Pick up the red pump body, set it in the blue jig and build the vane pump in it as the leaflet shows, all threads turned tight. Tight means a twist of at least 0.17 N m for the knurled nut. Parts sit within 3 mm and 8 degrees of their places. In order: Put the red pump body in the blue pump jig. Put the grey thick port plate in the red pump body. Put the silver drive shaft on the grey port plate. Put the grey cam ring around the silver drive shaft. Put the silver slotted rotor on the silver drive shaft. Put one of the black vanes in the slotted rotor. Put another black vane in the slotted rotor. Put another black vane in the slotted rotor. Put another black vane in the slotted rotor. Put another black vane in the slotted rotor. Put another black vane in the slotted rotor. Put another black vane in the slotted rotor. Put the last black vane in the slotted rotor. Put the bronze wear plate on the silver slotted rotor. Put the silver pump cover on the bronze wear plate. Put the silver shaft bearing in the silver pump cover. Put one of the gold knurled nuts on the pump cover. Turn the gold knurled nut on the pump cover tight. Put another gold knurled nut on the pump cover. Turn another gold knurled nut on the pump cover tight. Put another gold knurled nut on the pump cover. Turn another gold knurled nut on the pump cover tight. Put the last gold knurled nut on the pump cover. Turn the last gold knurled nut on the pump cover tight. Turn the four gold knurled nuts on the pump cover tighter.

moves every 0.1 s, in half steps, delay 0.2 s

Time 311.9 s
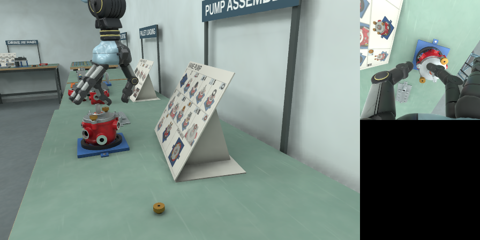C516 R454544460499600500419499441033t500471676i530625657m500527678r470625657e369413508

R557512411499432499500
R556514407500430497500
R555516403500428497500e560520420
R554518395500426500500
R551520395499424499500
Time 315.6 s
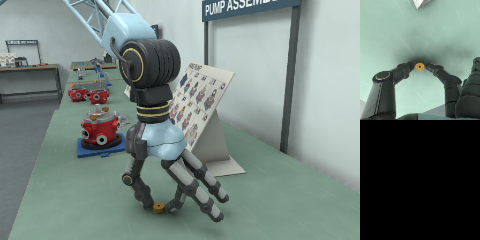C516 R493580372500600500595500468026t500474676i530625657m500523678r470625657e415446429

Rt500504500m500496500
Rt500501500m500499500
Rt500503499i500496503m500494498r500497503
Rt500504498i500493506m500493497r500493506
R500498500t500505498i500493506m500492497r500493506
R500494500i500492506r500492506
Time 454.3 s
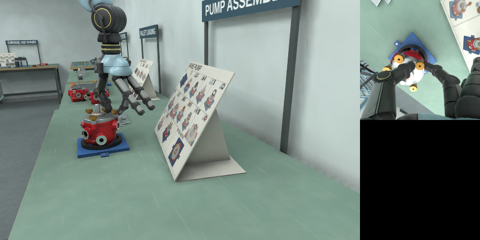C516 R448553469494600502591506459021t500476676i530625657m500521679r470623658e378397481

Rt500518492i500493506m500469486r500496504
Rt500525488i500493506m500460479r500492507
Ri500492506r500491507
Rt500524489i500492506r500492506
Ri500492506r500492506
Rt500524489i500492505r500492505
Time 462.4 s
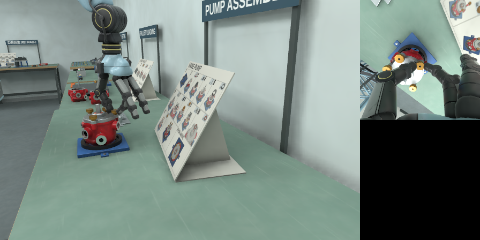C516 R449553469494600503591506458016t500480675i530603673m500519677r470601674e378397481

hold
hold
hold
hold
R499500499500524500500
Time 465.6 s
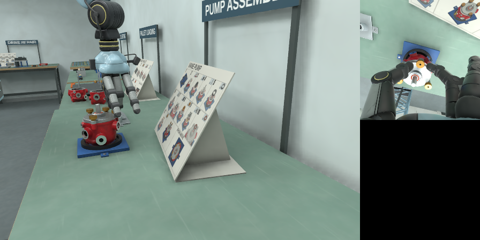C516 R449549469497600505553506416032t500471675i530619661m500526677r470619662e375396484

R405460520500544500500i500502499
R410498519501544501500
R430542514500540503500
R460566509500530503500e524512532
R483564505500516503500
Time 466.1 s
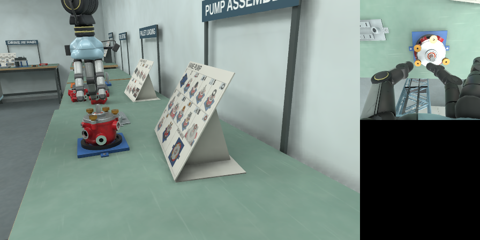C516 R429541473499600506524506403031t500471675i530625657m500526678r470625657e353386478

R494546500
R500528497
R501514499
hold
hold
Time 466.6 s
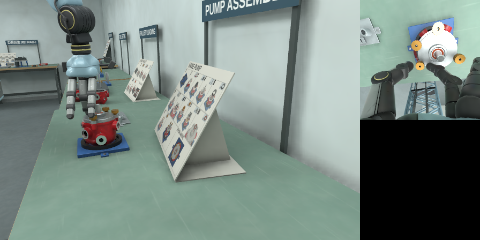C516 R426553474499600506513506401031t500471675i530625657m500526678r470625657e360390484

hold
hold
Rm500501500
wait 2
R499500501500498500500t500503501m500497501
Rt500504501
Rt500504500m500496500
Rt500506500m500495500
Rt500506500m500499500
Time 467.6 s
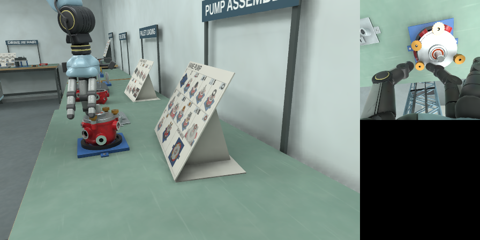C516 R426553474499600506514506401028t500473676i530625657m500524678r470625657e361390484

Rm500501500
Rt500504498m500493498r500499501
R499502499t500513494i500496503m500478491r500494505
Rt500522490i500493506m500464483r500493506
Rt500525488i500493506m500462480r500493506
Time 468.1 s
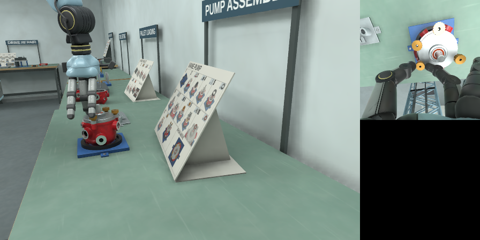C516 R426553474499600506514506401020t500478676i530625657m500521678r470624657e361390484

Rt500525488i500492506m500463481r500492506
Ri500492506r500492506
R500500500500502500500i500492506r500492506
Ri500492505r500492505
Ri500492505r500492505
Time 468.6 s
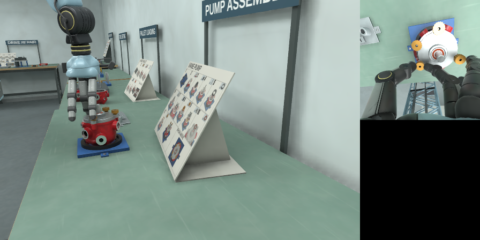C516 R426553474499600506515506401016t500479675i530614666m500519677r470613667e361390484

R499500499500516500500
R499500499501546499500i500492505r500493504
R497500500501554499500
R500500500501534501500i500492505
Ri500492504r500497501
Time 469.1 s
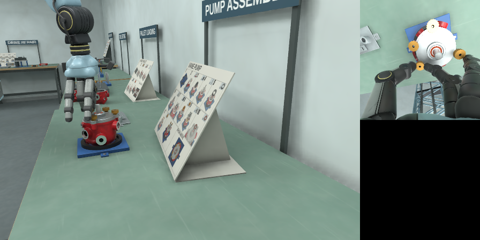C516 R425553474501600506495506400017t500479675i530607670m500519677r470602673e360390485

R504500499500502500500
Ri500495502r500497501
R504500499i500495502r500496501
hold
hold
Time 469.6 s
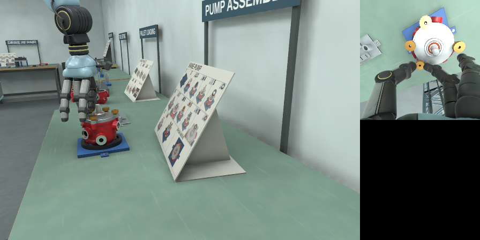C516 R425553474501600506486506401016t500479675i530598675m500518677r470597675e359390486

R504500499500530500500
R504500499500556500500
R503500500500548500500
hold
hold
hold
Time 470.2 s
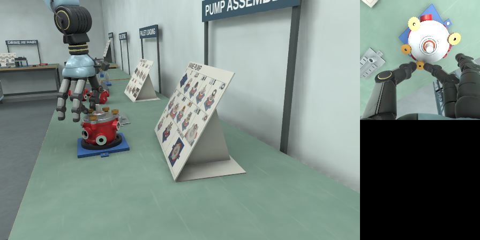C516 R425553474502600506461506408015t500480674i530595676m500519677r470594676e358390488

hold
R500504500499532499500
R500504500500558500500
R500504500500548500500t500522491m500463480
hold
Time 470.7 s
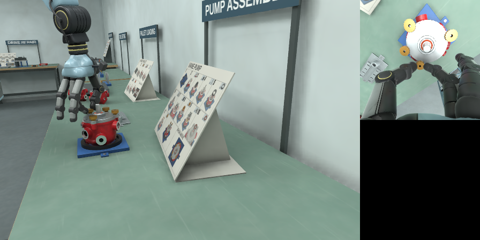C516 R426553474504600506448507415014t500481674i530595676m500519677r470594676e358390488

Rt500517493m500467483r500501500
R505512503499500501500t500513494i500501499m500474487r500502500
hold
Rt500514494i500502499m500472486
R504512502t500515493m500471485
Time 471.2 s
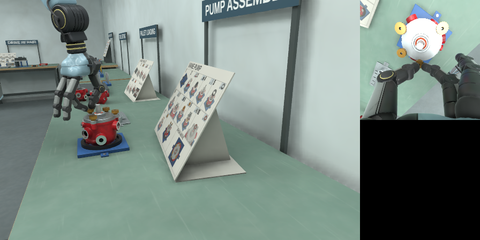C516 R425552474504600506436507424003t500487672i530595676m500513675r470596676e356390490

Rm500470484r500499500
Rt500516493i500499501
Rt500513494i500502500m500473486r500502499
R504512502497498500500t500503499i500512494m500487495r500514493
R504512502497494500500t500490503i500523486m500505502r500521488
R504512502499492501500t500486504i500522485m500512503
R506512500499470501500t500484505i500515489m500513504r500515489
R506512500499436501500t500481506i500509492m500513504r500511491
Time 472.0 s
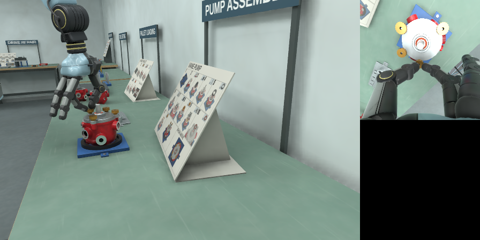C516 R425552474504600505437507422005t500486671i530612667m500515675r470611668e356390490

R504512502499408499500t500479507m500504501
R503512503500398500500t500477507
R501508501497406500500m500498499r500502498
R503502500500440500500t500501500
R501502499500476500500t500507499m500500501
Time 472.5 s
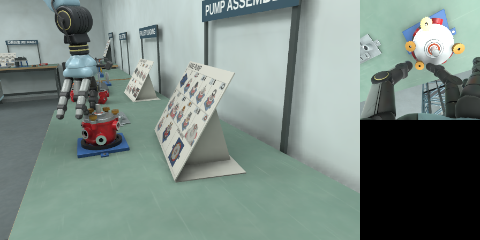C516 R425553474500600506496506400035t500466677i530624657m500525678r470624658e359390485

R500502500t500509498
Rm500501501
Rm500502501
hold
Rm500502501
hold
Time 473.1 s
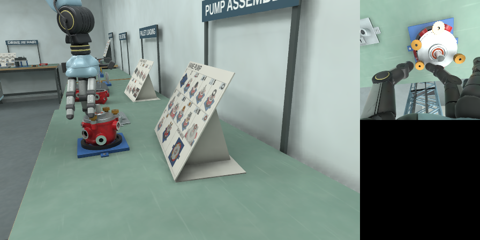C516 R426553474499600506513506401028t500472676i530624657m500524678r470625657e360390483

R500502500
R500502500500498500500t500504500m500497501
Rt500505500m500496501
Rt500505500m500496500
Rt500505500m500495500
Rt500501499m500498499
Rt500511496i500497503m500484494r500496503
Rt500520491i500495505m500470486r500493506
Rt500526488i500493506m500462480r500493506
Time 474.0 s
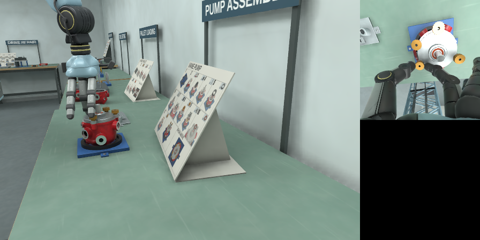C516 R426553473499600506514506401020t500477676i530624657m500520678r470625657e360390483

Ri500492506r500492506
Ri500492506r500492506
Ri500492506r500492506
Ri500492505r500492505
Ri500492505r500492505
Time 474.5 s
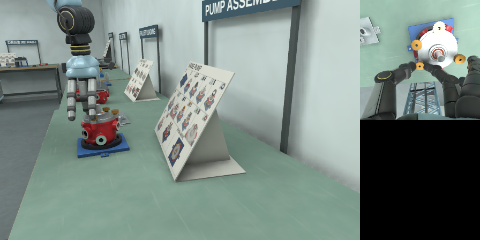C516 R426553474499600506515506401016t500479675i530615664m500518677r470614665e361390483

Ri500492505r500492505
Ri500492505r500492505
R501500501501506501500r500492504
R500500500501526501500
R499500501503542500500
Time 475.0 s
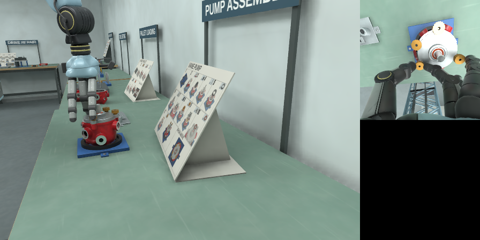C516 R426553473499600506514506401016t500478675i530612667m500518677r470603673e361390483

R499500501501534499500i500492505r500497501
R503500500i500492505r500497501
Ri500491504
hold
Ri500495502
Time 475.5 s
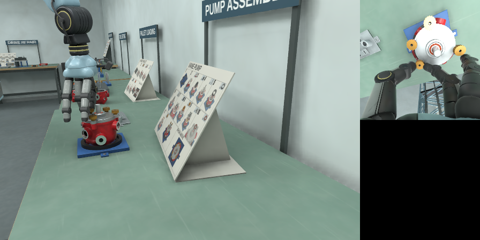C516 R425553474500600506493506400015t500479675i530603672m500518677r470596676e360390484

hold
hold
R506500500500524500500
R506500500500542500500
R504500499500536500500
hold
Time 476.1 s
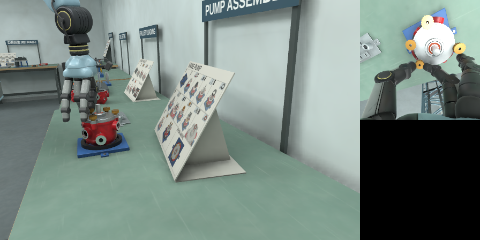C516 R425553474501600506483506402015t500479675i530596675m500517677r470594676e360390485

hold
R506502497
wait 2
R506500497499496499500t500519492i500499501m500473487
R504500496499492499500t500506498i500499500m500490497
R504502496500492500500t500499500i500501500m500500501
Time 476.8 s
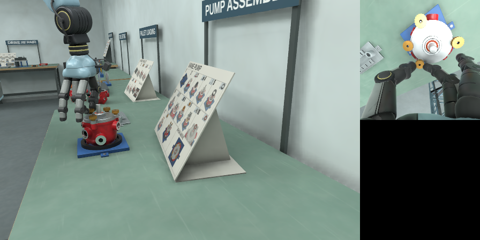C516 R425553474501600506473506404015t500479675i530596676m500517677r470594676e359390486

Ri500501500m500501500
hold
Rt500501499m500501499
Rt500499500i500499500m500503500
Rt500497499m500504500
Rm500504500
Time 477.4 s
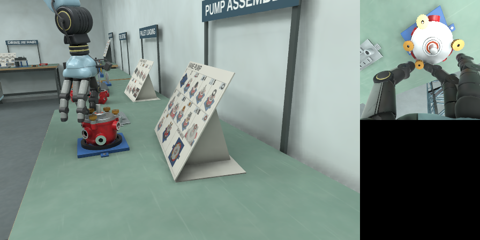C516 R425553474501600506478506403020t500475675i530596676m500519677r470594676e360390486

R500488500t500498499m500504500
R500468500
R504456502499478499500t500500501i500510495m500502501r500510495
R508464503497444497500i500519489m500502501r500517491
R515478505496418498500t500500501i500520488r500517491e491496487
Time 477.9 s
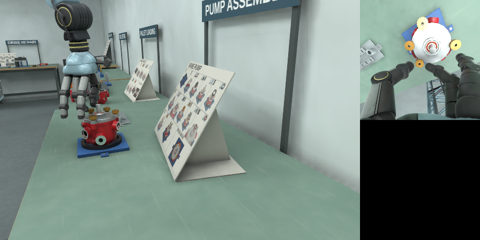C516 R426549474501600506478506403028t500472675i530596676m500524677r470595676e357389485

R517488507494408500500i500518488r500516490e505500493
R519492507496406498500i500512491r500514490e512502495
R519496507497406500500t500499500i500508494r500511491
R519500507497408500500i500503497m500501500r500507494
R519502507496408501500i500503497
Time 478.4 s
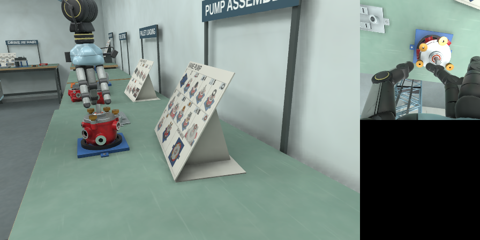C516 R430545475499600503550503413029t500472676i530622660m500525678r470619662e355387481

R519502507497406500500r500502498
R519502507499406501500
R519504507500408503500r500501499
R519506507498408504500
R518508505498408504500
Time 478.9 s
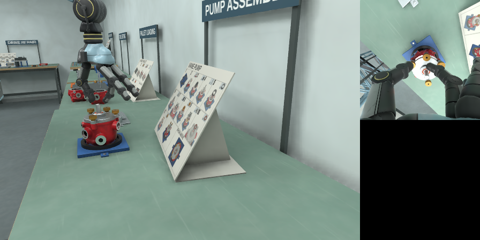C516 R434545477497600500598503478031t500472676i530625657m500526678r470624657e360389479

R518510505500406503500
R515518505500422503500
R514532504500452503500
R508536503501480501500
R503528500500494500500
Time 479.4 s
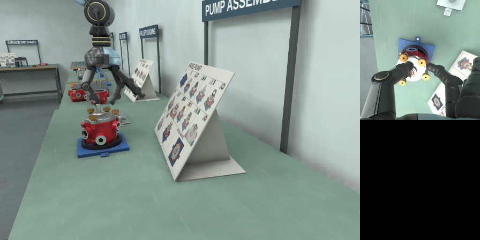C516 R439548478495600496586506551031t500472676i530625657m500526678r470625657e366391478

R499514499
hold
hold
hold
hold
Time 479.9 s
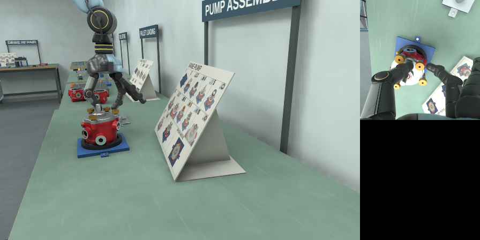C516 R440554478495600496583507556031t500472676i530625657m500526678r470625657e372393479

hold
R500500500500498500500t500501500m500499500
Rt500504500m500496500
hold
R500500500500502500500t500504500m500496500
Rt500504500m500496500
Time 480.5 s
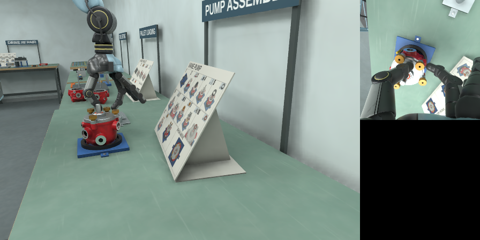C516 R439553478495600496582507556029t500472676i530625657m500525678r470625657e372393479

Rt500504500m500496500
Rt500499500m500496500
Rt500504499i500499501m500493498r500499501
Rt500514495i500494505m500478491r500495505
Rt500524489i500493506m500466482r500493506
Rt500526488i500492506m500464480r500493506
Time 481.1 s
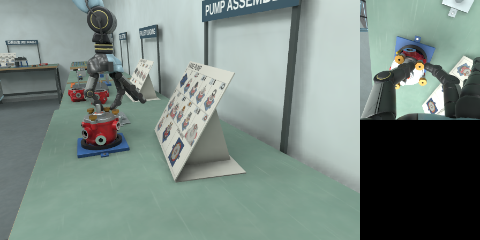C516 R440553478495600496583507556020t500476676i530624657m500520678r470624657e372393479

Rt500526488i500492506m500463480r500492506
Ri500492506r500492506
Rt500525489i500492505r500492506
Ri500492505r500492505
R500498500500516500500i500492505r500492505
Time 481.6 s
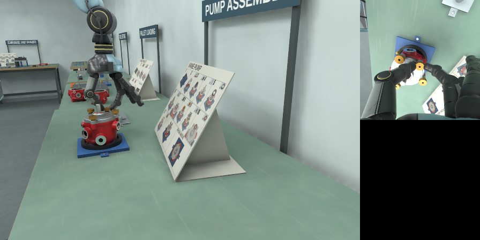C516 R440554478495600496583507555017t500478675i530613666m500518677r470613666e372393479

R500498500503546500500i500492505r500493504
R500498500503552500500i500492505r500493504
R500498500500532500500i500492504r500494503
R500500500
Rr500496502
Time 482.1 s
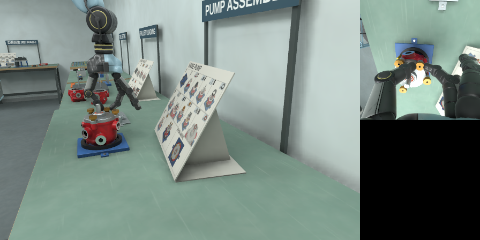C516 R439553478494600499595506532016t500479675i530601674m500518677r470602673e372393480

Ri500497501r500496502
hold
hold
R500500497500532500500
R500500497500558500500
R500500500500548500500
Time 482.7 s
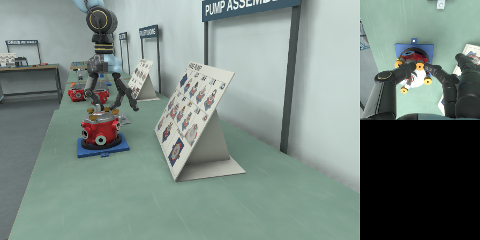C516 R439553478494600498595506531016t500479675i530595676m500518677r470596676e372394480

R500500500500520500500
hold
hold
hold
R500500500500534500500e499502514
R499500499500560500500
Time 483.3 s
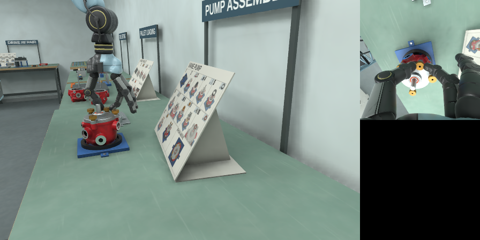C516 R439553478494600500600506504016t500479675i530594676m500518677r470596676e371394482

R500502500500550500500
R500502503
hold
R501502507
hold
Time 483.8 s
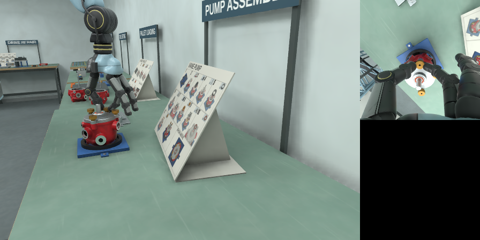C516 R439553477494600501597506476015t500479675i530594676m500517677r470596676e371394484

hold
Rt500513495m500481492r500499500
R501502507500496500500t500501500m500499500r500501500
R501502507500492500500t500499500m500501500r500501500
R501502504500484500500
R501502504500450500500t500500499r500499500
R501500504500414500500t500499499m500500499
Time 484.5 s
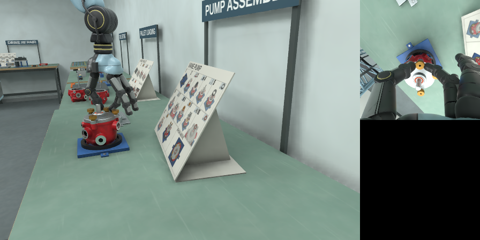C516 R439553478494600501598506479020t500477675i530594676m500520677r470597676e371394484

R500500503500392500500t500498499m500501499
R500500503500396500500t500498500
R500500500500432500500t500498500m500501500
R500500500500472500500t500499500
Ri500504498r500504498
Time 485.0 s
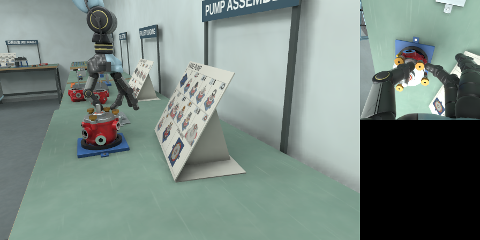C516 R440554478495600497585506552023t500475675i530594676m500522677r470596676e372393479

Rt500501500
Rt500500501i500512494m500501501r500512494
Ri500514492m500502501r500514492
Rt500499501i500514492r500515490
Ri500514491m500502500r500513491
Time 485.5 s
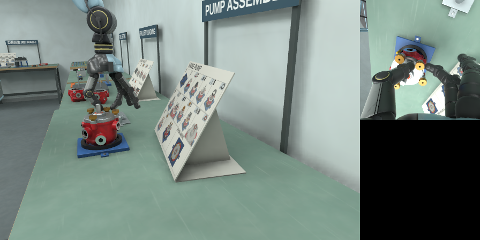C516 R440554478495600497583506556025t500474675i530602673m500523677r470604672e372393478

Rt500499500i500512492r500512491
Rt500503500i500512491m500497500r500510492
R500500500500498500500t500504500
hold
R500500500500500500500t500504500m500496500
